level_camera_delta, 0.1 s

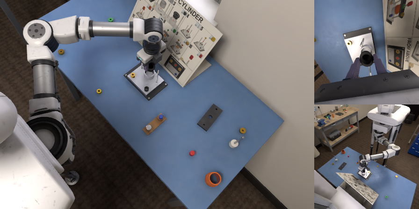R 43 909 560, 1 100 1, 73 -1 69, 38. Base. Camera 1021, 7 92 39, 100 -8 0

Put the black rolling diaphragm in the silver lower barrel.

R500508499499500500499 B500500500
